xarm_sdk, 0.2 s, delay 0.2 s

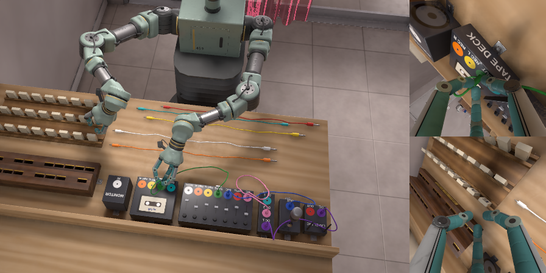R 553 -407 158, 3 -53 -85, -5 85 -53, 22, tips 0 -19 147, 17 9 146, -16 9 147. L 724 -113 77, 66 -28 -70, -66 24 -72, 12, tips 0 15 146, 10 -11 144, -9 -9 144. Base. Camera 1319 105 1511, -49 -5 -87, -12 99 1
right.set_servo_cartesian([553.1, -407.0, 158.0, -148.1, -0.1, -176.9])
right.set_gripper_position(131)
right.move_thumb(0.0, -18.9, 147.1)
right.move_index(16.7, 9.5, 146.5)
right.move_middle(-16.4, 9.4, 146.5)
left.set_servo_cartesian([723.8, -112.7, 77.0, -134.3, -1.4, -111.4])
left.set_gripper_position(74)
left.move_thumb(0.0, 15.2, 146.4)
left.move_index(9.8, -10.5, 144.3)
left.move_middle(-9.0, -9.4, 144.1)
base.move(0.0, 0.0, 0.0)

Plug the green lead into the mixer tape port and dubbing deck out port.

right.set_servo_cartesian([555.0, -407.4, 156.7, -148.2, -0.2, -176.9])
right.set_gripper_position(130)
right.move_thumb(0.0, -18.7, 147.1)
right.move_index(16.4, 9.3, 147.2)
right.move_middle(-16.3, 9.6, 146.4)
left.set_servo_cartesian([730.4, -114.7, 83.4, -138.6, 0.0, -110.0])
left.set_gripper_position(141)
left.move_thumb(0.0, 23.2, 146.4)
left.move_index(16.4, -13.4, 144.6)
left.move_middle(-16.3, -12.8, 144.4)
